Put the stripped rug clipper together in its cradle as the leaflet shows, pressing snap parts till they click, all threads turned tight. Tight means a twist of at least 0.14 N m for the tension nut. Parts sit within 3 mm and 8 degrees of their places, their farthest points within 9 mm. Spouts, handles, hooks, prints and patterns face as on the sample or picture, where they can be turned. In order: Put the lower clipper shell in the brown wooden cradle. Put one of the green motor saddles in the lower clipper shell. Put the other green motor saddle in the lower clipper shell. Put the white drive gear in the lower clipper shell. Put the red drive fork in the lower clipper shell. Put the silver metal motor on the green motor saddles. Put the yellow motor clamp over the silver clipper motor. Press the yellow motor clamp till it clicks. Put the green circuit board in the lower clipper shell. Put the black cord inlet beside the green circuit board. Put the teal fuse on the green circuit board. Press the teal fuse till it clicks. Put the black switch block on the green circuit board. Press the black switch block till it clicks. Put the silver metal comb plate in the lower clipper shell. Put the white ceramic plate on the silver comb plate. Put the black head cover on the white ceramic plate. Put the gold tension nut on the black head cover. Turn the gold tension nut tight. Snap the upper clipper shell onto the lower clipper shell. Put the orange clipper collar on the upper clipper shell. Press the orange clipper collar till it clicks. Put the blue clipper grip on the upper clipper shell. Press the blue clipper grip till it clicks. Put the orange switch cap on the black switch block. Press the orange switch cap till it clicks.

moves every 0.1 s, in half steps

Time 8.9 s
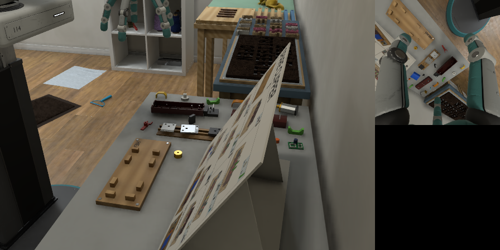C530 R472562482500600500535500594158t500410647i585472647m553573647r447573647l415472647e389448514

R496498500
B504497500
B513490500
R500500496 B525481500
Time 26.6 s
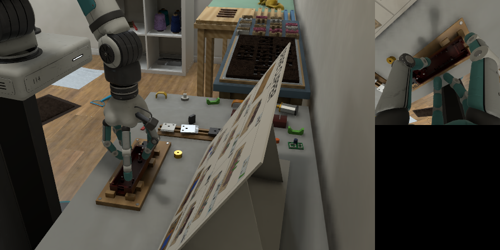C530 R468623432500600500403500523026t500463647i585472646m512517647r497504633l426476650e417480469

Ri493502501r508488487l522507504
Ri494502501r508489486l522507502
Ri494502500r507490485l522507500
Ri494502500r507491484l522507499
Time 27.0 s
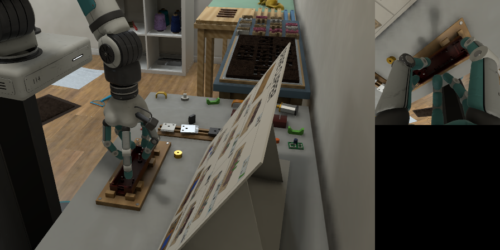C530 R468623432500600500403500523030t500463647i577475647m512517647r507491616l452484653e417480469

R500498504i494502500r506492484l521507497
R508498521500494498500r505493483l520507496
R519500544500488496500r503496486l519506495
R533500571500480496500r501498490
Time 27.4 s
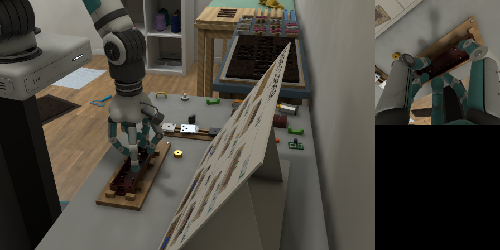C530 R471623438501600501401501517036t500463647i573476647m512517647r512483597l476492648e418480471

R543500593500474494500
R550502604500470494500
R552502608501468492500
R552502608501468492500r500500499
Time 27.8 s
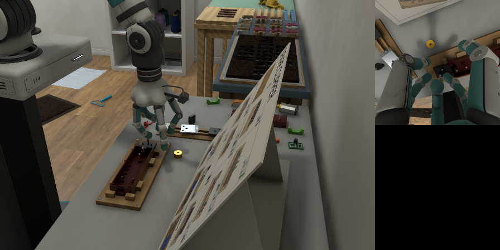C530 R482624461506600501400506494036t500463647i573476647m512517647r512483594l480493647e421480479

R552500608501468492500
R552502608501470492500
R554502608499470492500
R552502608499468492500
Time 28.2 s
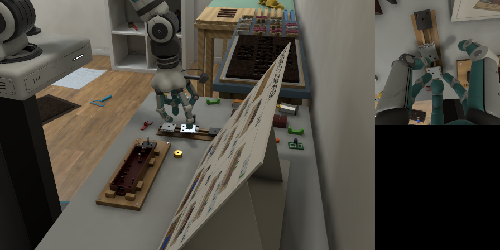C530 R494625484510599501405510471036t500463647i573476647m512517647r512483593l480493647e426481489

R552500608499468492500
R552500608499468492500
R552502608499470492500
R552502606499470492500
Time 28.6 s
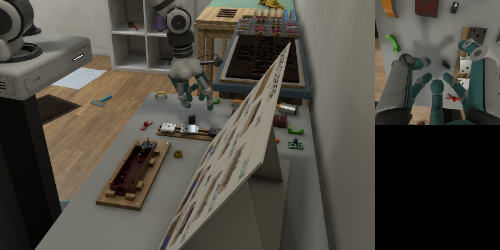C530 R506626508515599502415514450036t500463647i573476647m512517647r512483593l480493647e431484498

R552502606499468492500
R551500602497470492500
R545502594496474494500
R531508566498482494500
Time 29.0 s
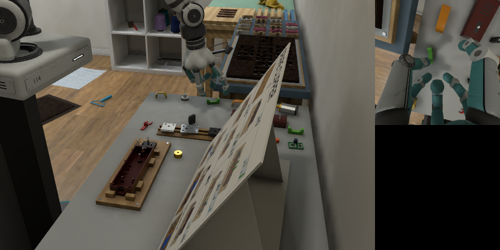C530 R517627530519598502428516433036t500463647i573476647m512517647r512483593l480493647e437489508

R517512537500488496500
R507508515
hold
hold
hold
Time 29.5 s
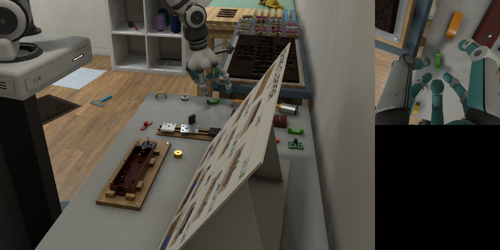C530 R518628533520598503430516430036t500463647i573476647m512517647r512483593l480493647e439492511

hold
hold
R498496496
hold
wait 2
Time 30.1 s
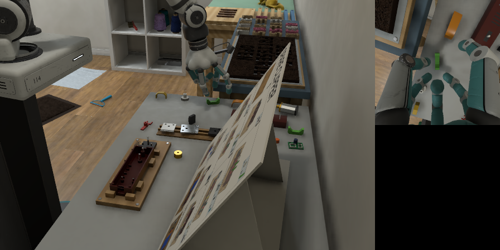C530 R519628532520598503430517430036t500463647i573476647m512517647r512483593l480493647e439492511

R500512500
R502528498
R504532498
R504528498
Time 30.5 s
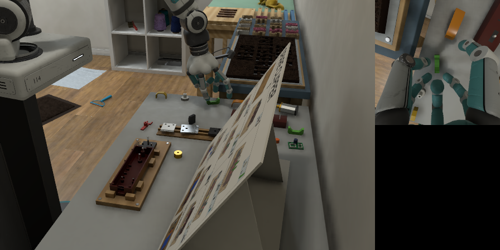C530 R519633532520598503430516430036t500463647i573476647m512517647r512483593l480493647e442495511

R502522500
R500518500
R500508500
hold
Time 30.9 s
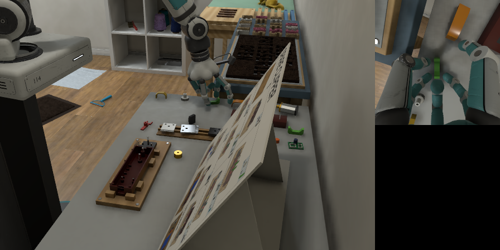C530 R520637532520598503430516430036t500463647i573476647m512517647r512483593l480493647e445497512

hold
Rm498498500l502501500
hold
Rl502501500
Rm499498500l502501500
Rm499498500l502501500
Rm499498500l502501500
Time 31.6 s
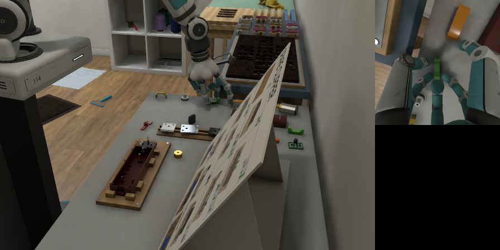C530 R520637532520598503430517430034t500463647i573476647m510514647r512483593l483495647e445497512

Rm499498500l502500500
Rm498498500l502500500
Rl502500500
Rm498498500l502501500
Rm499498500l502501500
Rl502501500
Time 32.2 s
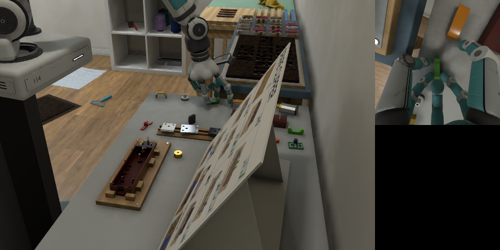C530 R520637532520598503430517430032t500464647i573476647m508511647r512483593l486495647e445497512

R498496498l503501499
R495482490m499498499l503501499
R491470481m497497498l503501499
R488478477l503501499
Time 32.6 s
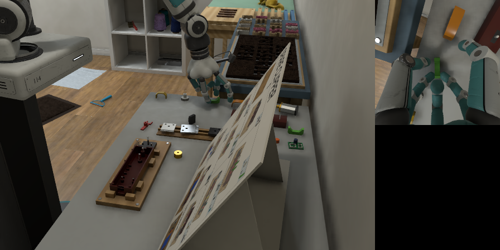C530 R520634531520598503430517430031t500464647i573476647m508510647r512483593l487496647e443495511

R488494477m496497497l503502499
R493500485m496497498l504502498
Rm496498498l505503497
hold
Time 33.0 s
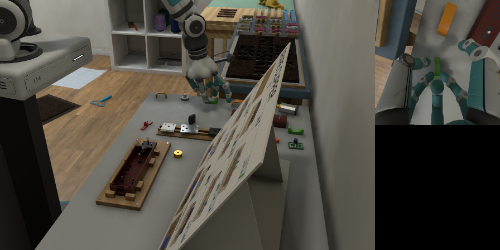C530 R518634528520598503430517430031t500464647i573476647m507510647r512483593l487495647e442494509

hold
R496502498508500499500
R494508496516498497500
R496510496514498495500
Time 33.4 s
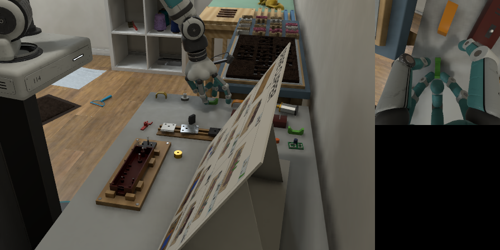C530 R518635527521597509431521431031t500464647i573476647m507510647r512483593l488496647e443494508

R498508498508500497500
R496508500
R496508498
hold
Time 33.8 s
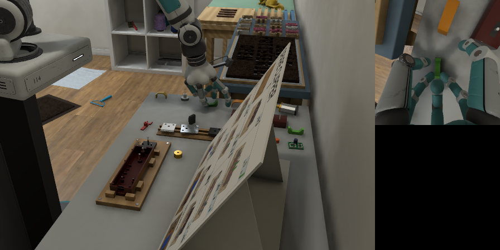C530 R518637527522597512431524432031t500464647i573476647m507510647r512483593l488496647e444495507

hold
R498498500
hold
hold
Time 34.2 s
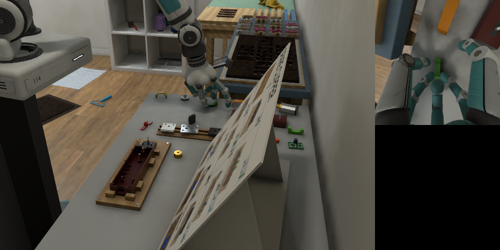C530 R518637527522597512431524432031t500464647i573476647m507510647r512483593l488496647e444495507

hold
Rm501502500l498499500
hold
Rm501502500l498499500
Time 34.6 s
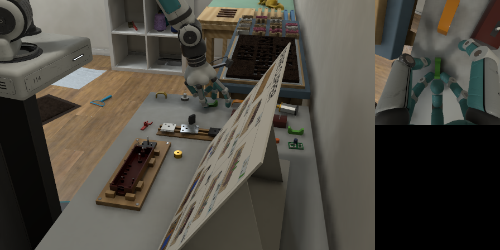C530 R518637527522597512431524432032t500464647i573476647m508512647r512483593l486495647e444495507

Rm501502500l498499500
Rm502502500l498500500
Rl497500500
Rm502502500
Rl498499500
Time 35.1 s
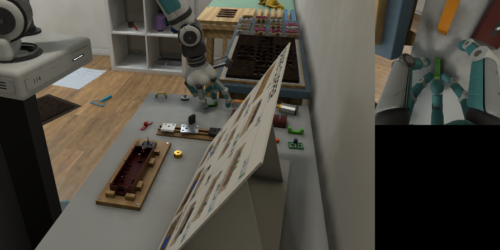C530 R518637527522597512431524432034t500464647i573476647m510514647r512483593l483495647e444495507

Rm502502500l498499500
Rl498499500
Rm502502500
Rm501502500
R498496500m501502500
R502484500500500504500m501502500
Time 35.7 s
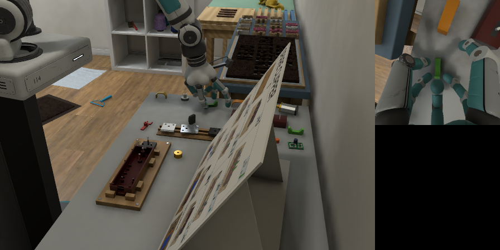C530 R518637527522597512431524432037t500463647i573476647m512517647r512483593l481494647e444495507

R506472502495500508500
R512464503491498517500
R518462503486498525500
R516470501484500525500
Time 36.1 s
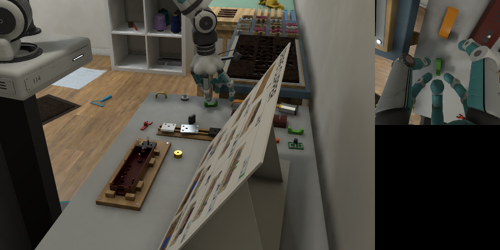C530 R521630528508600505429509430037t500463647i573476647m513518647r512483593l481494647e444496508

R508482501486500521500
R502490500493500514500
hold
hold
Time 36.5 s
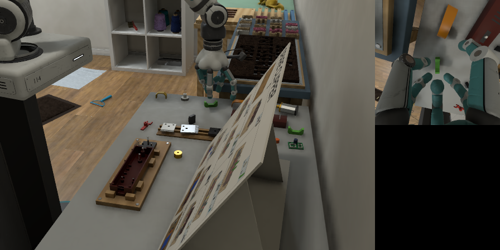C530 R521629528499600500429500430037t500463647i573476647m513518647r512483593l481494647e447499510

hold
hold
hold
R498500502
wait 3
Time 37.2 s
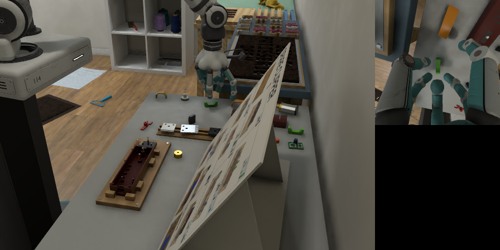C530 R521629528500600500429500430037t500463647i573476647m513518647r512483593l481494647e447499510

Rt500473500i509497499m499498500r498503512
Rt500465501i520493493r496506517
Rt500467499i520493492r496507517
Ri520494491r494508516
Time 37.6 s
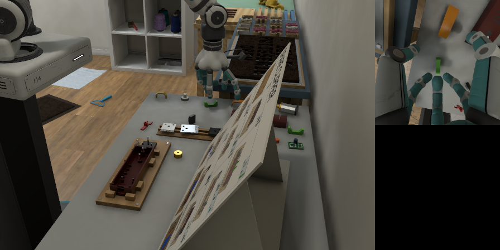C530 R521629528500600500429500430055t500429647i591470641m512517647r509488610l481494647e447499510

Rt500493499i516495492r493509516
Ri512496493r493510515
Ri510497494r492511514
Ri508497495r491512513
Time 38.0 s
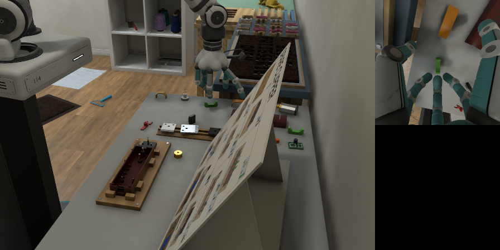C530 R521629528500600500429500430048t500425647i607465633m512516647r500500628l481494647e447499510

Ri507498496r490513512
Rr490514511
Ri501500499r489515510
Rr489516509
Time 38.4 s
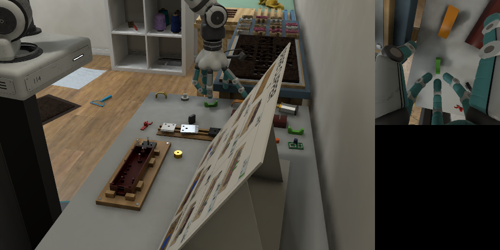C530 R521629528500600500429500430062t500424647i611464630m512516647r488516642l481494647e447499510

R498496498r488516507
R498488498r488517506
R498482500r488517504
R498494500r487518503
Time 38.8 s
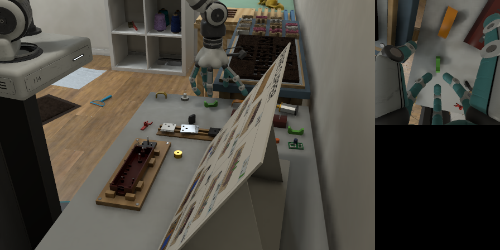C530 R521627528500600500429500430078t500424647i611464629m512516647r474536649l481494647e446498510

R496510500r487518501
R498510498r487518500
R498502498r487518498
Rr487518496
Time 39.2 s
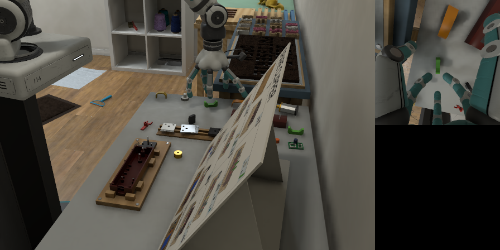C530 R521629528500600500429500430096t500424647i611464629m512516647r458558649l481494647e447499510

Rr487518494
Rr487518493
Rr487517491
Rr488517489
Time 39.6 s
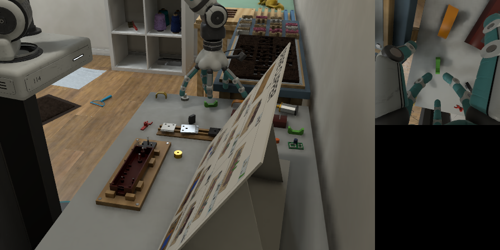C530 R521629528500600500429500430114t500424647i611464629m512516647r442579641l481494647e447499510

Rr489515489
hold
Rr495507494
Rr497505496
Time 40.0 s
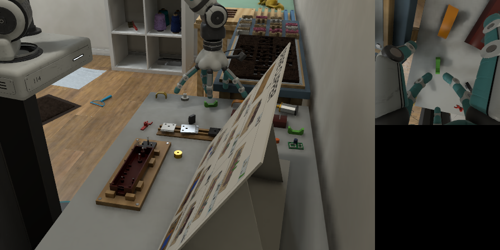C530 R521629528500600500429500430124t500425647i611464629m512516647r433592632l481494647e447499510

R498504500t500497500r499501499
R496518498500502500500r499501499
R496530498500504500500t500498500r499501499
R496532498
